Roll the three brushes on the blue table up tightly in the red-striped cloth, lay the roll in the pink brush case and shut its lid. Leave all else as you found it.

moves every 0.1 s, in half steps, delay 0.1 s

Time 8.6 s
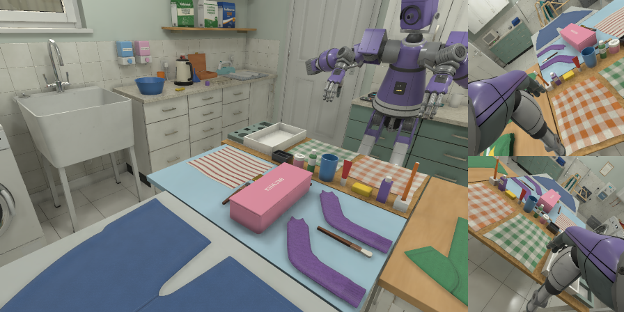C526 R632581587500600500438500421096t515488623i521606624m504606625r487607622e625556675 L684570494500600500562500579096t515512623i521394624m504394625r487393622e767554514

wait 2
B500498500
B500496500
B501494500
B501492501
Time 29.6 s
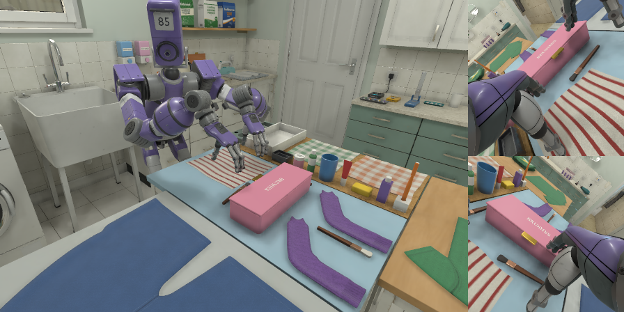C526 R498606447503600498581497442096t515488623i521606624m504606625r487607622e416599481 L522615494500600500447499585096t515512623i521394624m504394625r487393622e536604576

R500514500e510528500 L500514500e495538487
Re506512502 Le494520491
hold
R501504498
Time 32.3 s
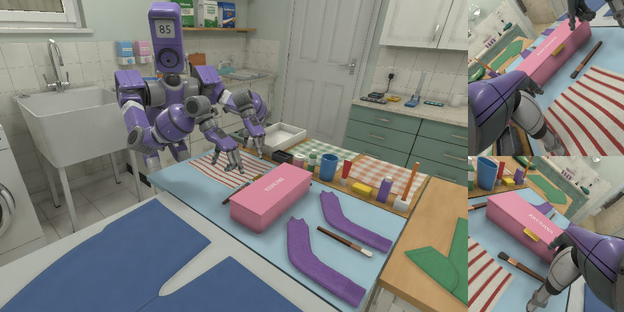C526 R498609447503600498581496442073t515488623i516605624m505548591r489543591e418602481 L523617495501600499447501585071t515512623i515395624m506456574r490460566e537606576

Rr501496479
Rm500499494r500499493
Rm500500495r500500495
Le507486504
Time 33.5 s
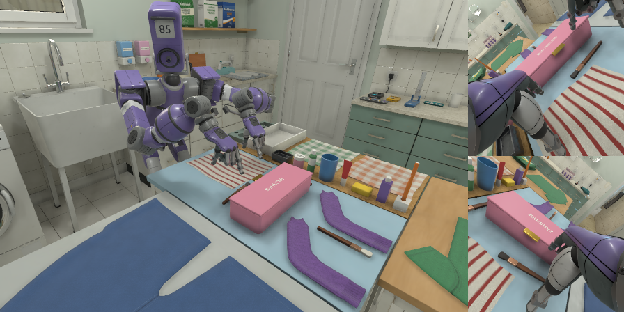C526 R498609447503600498581497442072t515488623i515606624m506544574r490540566e418602481 L523617495501600499447501585071t515512623i515395624m506456574r490460566e543588581

hold
Rt500505501i500496501 L503498499499504497500t500495501i500505501
R503500499t500510502i500490502e494492494 L508496498499510494500t500490501i500510501
R506502499t500512501i500489501e493490493 L515492496498518492500t500488501i500512501
R506504499t500513500i500487500e494490494 L520488492498524492500t500487500i500509499
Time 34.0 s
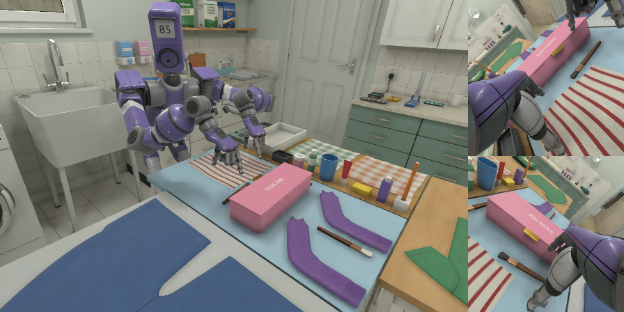C526 R499609447503600498581496442061t515495625i516598625m506544574r490540566e417601480 L524616494503600499451503587060t515505624i515404626m506456574r490460566e544588582

R507506497t500510500i500489500 L526486491498528489500t500488500i500509499
R508506498t500511500i500488500 L527486492496530488500t500487500i500511500
R511508498t500513500i500487500 L527486492496532485500t500486500i500513500
R513508499t500511500i500488500 L528484490496532485500t500488500i500513500
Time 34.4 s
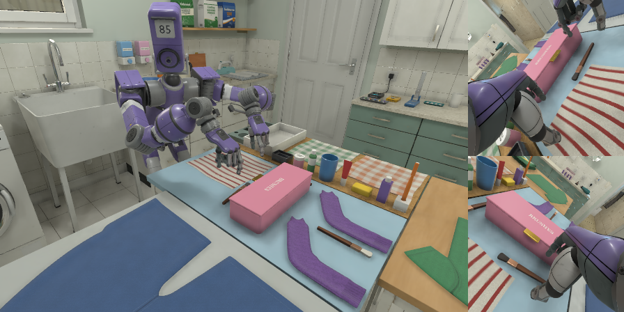C526 R500610447503600498581497442039t515509625i516583626m506544574r490540566e418600480 L530613492511599496470507595038t515490624i515417625m506456574r490460566e545587586

R514510497t500510500i500488500 L528484490497532486500t500490500i500512500
R514510497t500509500i500490500 L528486490496532488500t500492500i500510500
R514512497t500509500i500495500 L527490492496532488500t500492500i500505500
R514514497t500501499i500496499 L530494491497532486500t500498500i500504500
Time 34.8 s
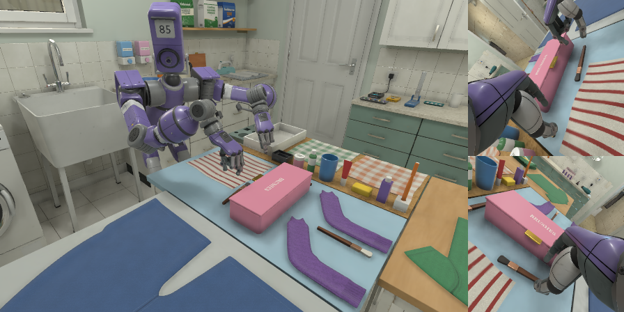C526 R503612446503600498581497442019t515522625i516569626m506544574r490540566e420600481 L536610490519598490493512599018t515477624i515431625m506456574r490460566e545586589

R514518497t501512497i501485496m500500498r500500498 L533496491496532485500t500497500
R511518498t499503500i499498500m501500500r500500499 L534496492496532485500t500494498i500508498m500500499e502492511
R510518500t501511498i501492498m500500499r500500499 L534498492497532486500t500499500i500501500m500500501
R510518500t499496501i499507502m500500501r500500501 L536498490497532486500t500495499i500505499m500500499
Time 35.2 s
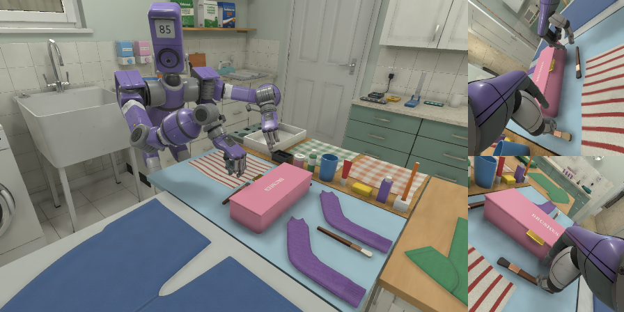C526 R506615446503600498581497442008t515529624i516561624m507544573r490540565e421601482 L543609488526595482518513597010t515472624i516437625m506456574r490460566e545585591

R508518498t500497501 L534500489497532486500t501490498i502510498m500500497r500500497
R506516499 L534500492497532486500t500501500i500498500m500500501r500499500
R501516498 L534500492497534486500i499494501m500500502r500500501
R500516500 L536502490496534485500t499507502m500500502
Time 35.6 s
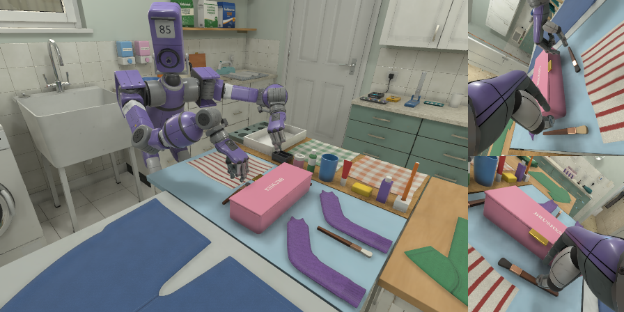C526 R507619446503600498581497442012t515527624i515566625m506544574r490540566e422602483 L550609486530592474541512591005t516468623i516440624m506457573r490460565e545585590

R500516500 L536508486496532485500
R500512500 L534516485497530486500
R498510499 L532528485498528489500
R500510500 L529538486498526489500
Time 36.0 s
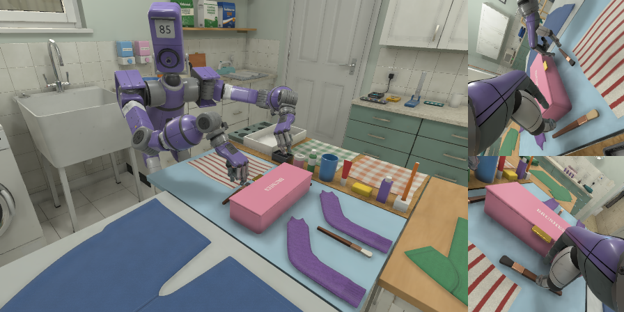C526 R507622446503600498581496442013t515527625i515566625m506544574r490540566e421604483 L558611483532588465561509579013t515473625i515434625m506456574r490460566e544587586

R500508500 L519548489498518492500
R500506500 L512550493499510494500
R500504500 L504544498
L500528500
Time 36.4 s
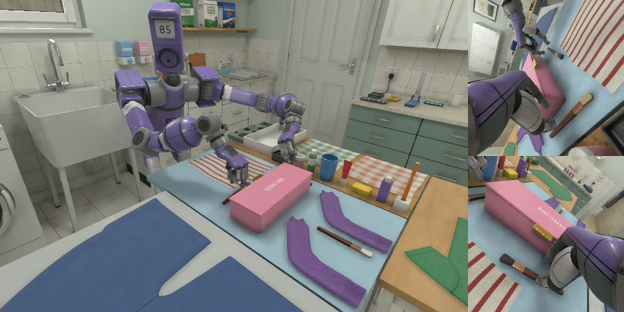C526 R507623446503600498581496442013t515527625i515566625m506544574r490540566e421605484 L561620481531586460570507571013t515473625i515434625m506456574r490460566e543592584

L500514500
hold
L500502500
hold
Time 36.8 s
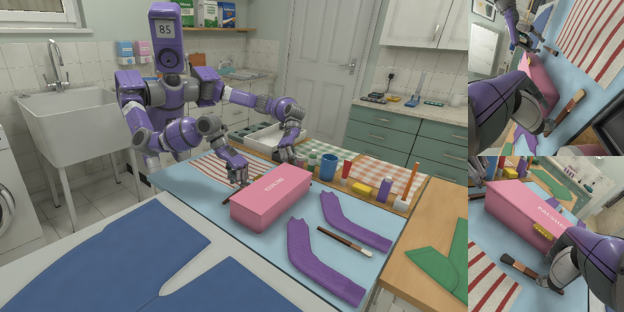C526 R507623446503600498581496442013t515527625i515566625m506544574r490540566e421605484 L561623481532586460570507571013t515473625i515434625m506456574r490460566e543592584

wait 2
Re494488491
Re482474480
Re475460473
Re476454472
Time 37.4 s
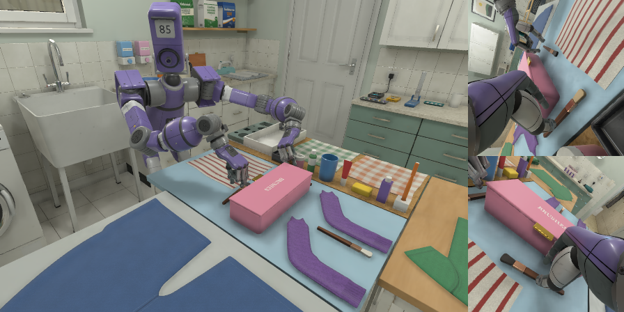C526 R507623446503600498581497442013t515527625i515566625m506544574r490540566e418600480 L561623481532586460570507571013t515473625i515434625m506456574r490460566e543592584

Re476452474
Re481450478
Re483448482
Re484446484
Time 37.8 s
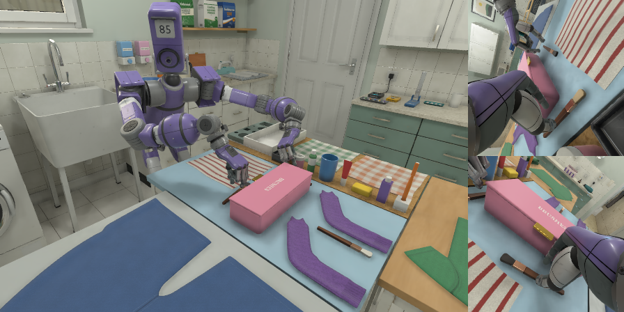C526 R507623446503600498581497442013t515527625i515566625m506544574r490540566e414590476 L561623481532586460570507571013t515473625i515434625m506456574r490460566e543592584

Re489446488
Re494446491
R500500500e499444494
Re499458497
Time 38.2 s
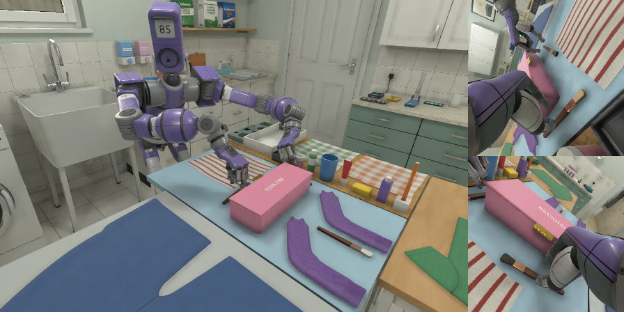C526 R507624446503600498581497442013t515527625i515566625m506544574r490540566e412579474 L561623481532586460570507571013t515473625i515434625m506456574r490460566e543592584

R500498500500500500500
R500500500
hold
hold
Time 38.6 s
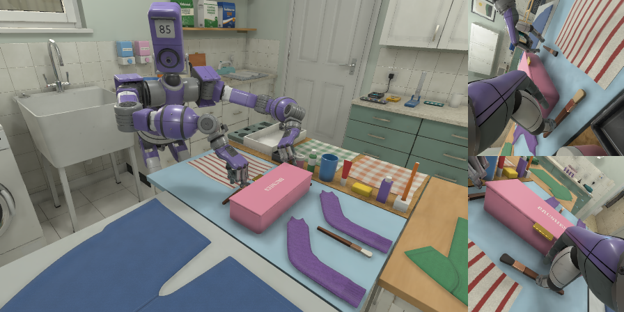C526 R507623446503600498581497442013t515527625i515566625m506544574r490540566e412576474 L561623481532586460570507571013t515473625i515434625m506456574r490460566e543592584

R500508500 L500508500
R500518500 L498518499e501500503
R501528498 L497528498
R501532498 L495530497500498500500
R501530498 L496532499
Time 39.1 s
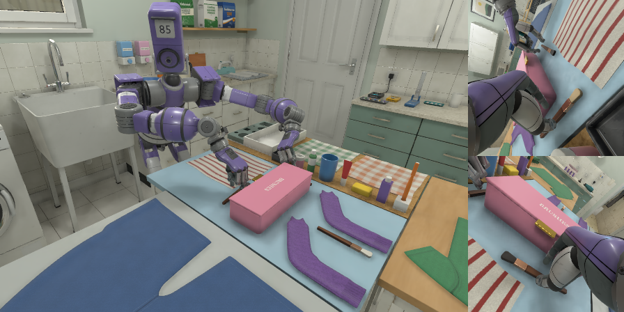C526 R507627446503600498581497442013t515527625i515566625m506544574r490540566e412579474 L561627480532586461570507571013t515473625i515434625m506456574r490460566e543594584

R500526500 L498526499
R500518500 L500520500
R500514500 L500514500
L500506500
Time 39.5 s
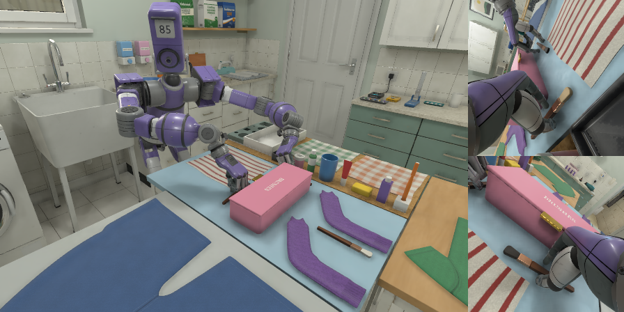C526 R507632445503600498581497442013t515527625i515566625m506544574r490540566e412581474 L560632480532586461569507572012t514473625i515434625m506456574r490460566e543595584

hold
hold
Rt500506500i500495500 Lt501493500i500504500
R500504500
Rt500507500i500494500 L501502498i500504500
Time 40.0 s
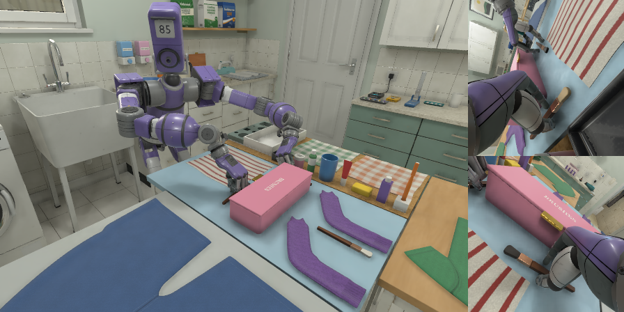C526 R507632446503600498581497442008t515529625i515563626m506544574r490540566e412581474 L560632480532586461569507572007t513469625i515437625m506457574r490460566e543595584

Rt500506500i501494500 Lt501494500i500504500
Rt500506500i501494500 Lt502495500i501504500
Rt500506500i501494500 Lt502494500i501505500
R501504498t500504499i500497499 Lt502496499i501503499
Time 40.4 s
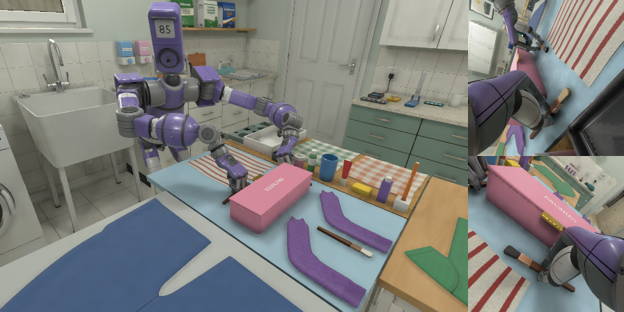C526 R507632446503600498581497442002t515533625i516558626m506544574r490540566e412581474 L560632480532586461569507572002t514465625i516439626m506457574r490460566e543595584

Rt501508497i501493497m500500499r500500498 Lt502492497i501507497m500500498r500499498
R500502500t501513495i502489495m500500497r500500497 L500500500t502488495i501511495m500500497r500500497
R500498500i502489496 L500496500t502492497i501507498m500500497
R500486500t502513496i502488496m500500497r500500497 L500484500t501495498i500504499m500500497r500500497
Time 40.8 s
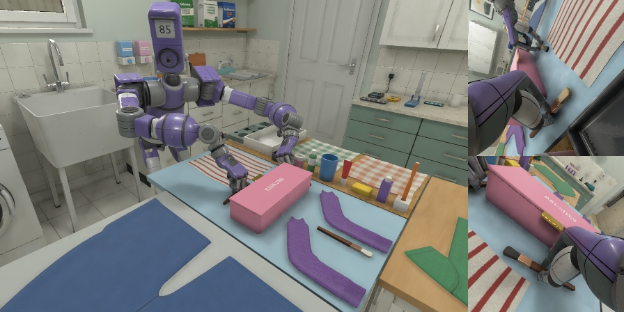C526 R507632446503600498581497442001t515535624i516557625m506544572r490540563e412581474 L560632480532586461569507572001t514464624i516440625m506456572r490460564e543595584

R501474503m500500497r500500497 L499472502m500500497r500500497
R502462516m500500497 L493458507t501496499m500500497
R504458527m500500497r500501497e498472499 L487450513m500500497r500499498
R505464532e496474499 L484456516
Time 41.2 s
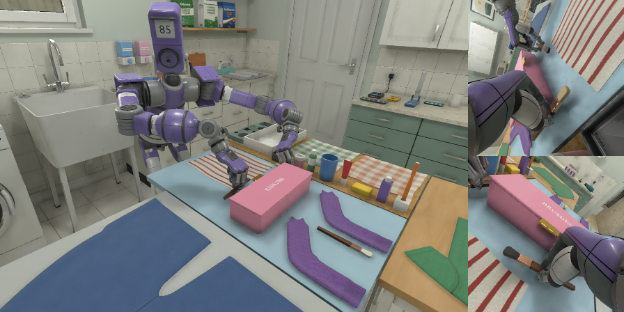C526 R508625448503600498581496442001t515535624i516557626m506544568r490540560e412577474 L559624482532586461569507572002t514465624i516440625m506456568r490460561e544593586

R503478528m500500497r500501497e500482500 L485468514
R502492518 L492486509
hold
Rm500500497r500501498
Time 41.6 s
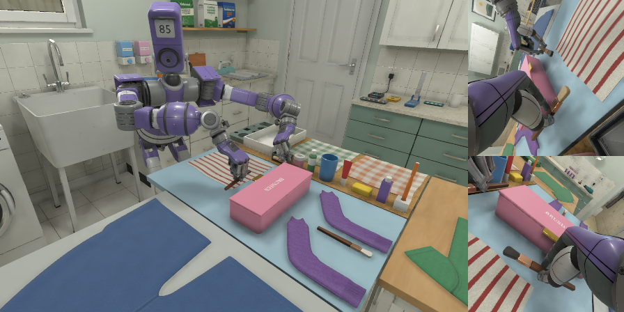C526 R508622452503600498581497442001t515535624i516557626m506544565r490541557e412575474 L557620484532586461569507572002t515465624i516440625m507456567r490459560e544591588

hold
hold
R503500514 L499498502
R505500532500504500500 L498496503
R512500561500508500500 L498494506
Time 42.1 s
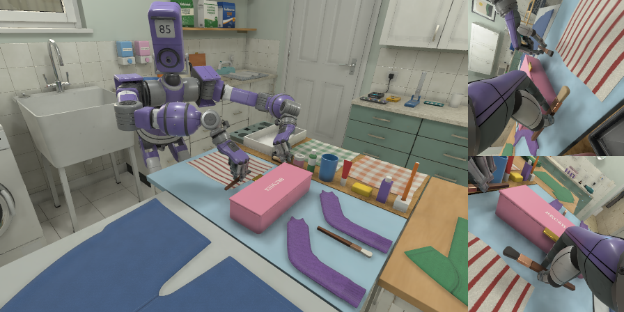C526 R509622454503600498581497442001t515535624i516557626m507544563r490542556e412575474 L557620484532586461569507572002t515465624i516440625m507456567r490459560e544591588

R515498585500510500500 L497492508
R518500602500512500500 L496492509
R519500604500514500500e538488516 L495490511
R516508595500512500500e541492518 L495490511t500495499
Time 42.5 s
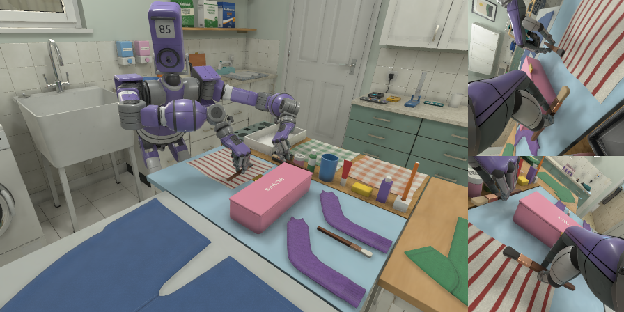C526 R512622472503600498576496435001t515535624i516557626m507544563r490542556e418573476 L556619485532586461569507572002t515465624i516440625m507456567r490459560e545590590

R513516574502508501500e535500516 L494490508
R509528547502506501500 L494490508
R505534525 L496492509
R500532507 L496490509
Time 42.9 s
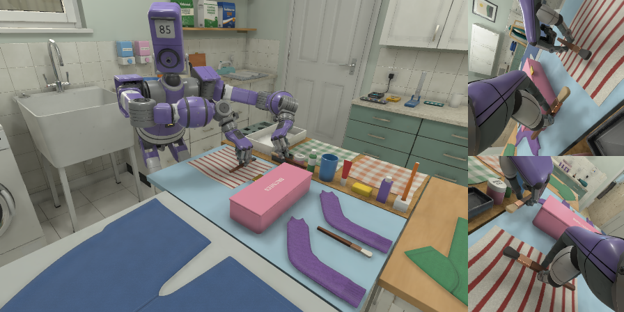C526 R514626485502600498572497431001t515535624i516557626m507544563r490542556e423575479 L555617487532586461569507572002t514465624i516440625m507456567r490459560e545589592

R501526503 L494490508
R500518500 L497492505
R500512500 L498496503
hold
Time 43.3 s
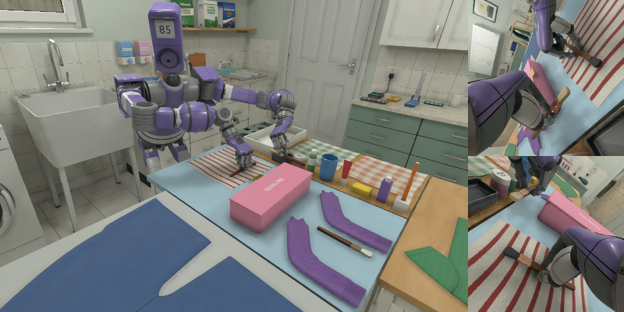C526 R514631486502600498572497431001t515535624i516557626m507544563r490542556e423578479 L554615489532586461569507572002t514465624i516440625m507456567r490459560e545589594

hold
hold
Rt501506498i501494498 L493500503500494500500
R499496502t501500500i500499500 L485498504500488500500
